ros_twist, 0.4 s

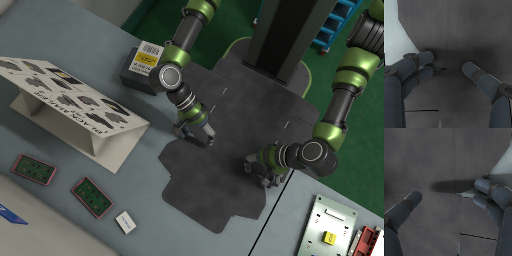R 580 -54 830, 21 26 -94, 3 -97 -26, 71, tips 0 -45 146, 12 44 147, -12 42 146. L 587 161 823, 26 -9 -96, -5 -100 8, 40, tips 0 29 145, 12 -28 147, -12 -28 147. Base. Camera 853 77 1812, -28 -15 -95, -51 86 1

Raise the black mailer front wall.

right_twist: {linear: {x: -0.005, y: -0.011, z: 0.028}, angular: {x: 0.00, y: 0.00, z: 0.00}}
right_gripper: {position: 0.073}
right_thumb: {thumb_x: 0.000, thumb_y: 0.000, thumb_z: 0.000}
right_index: {index_x: 0.000, index_y: 0.000, index_z: 0.000}
right_middle: {middle_x: 0.000, middle_y: 0.003, middle_z: 0.000}
left_twist: {linear: {x: -0.006, y: 0.001, z: 0.027}, angular: {x: 0.00, y: 0.00, z: 0.00}}
left_gripper: {position: 0.040}
left_thumb: {thumb_x: 0.000, thumb_y: 0.000, thumb_z: 0.000}
left_index: {index_x: 0.000, index_y: 0.000, index_z: 0.000}
left_middle: {middle_x: 0.000, middle_y: 0.000, middle_z: 0.000}
cmd_vel: {linear: {x: 0.000, y: 0.000}, angular: {z: 0.000}}
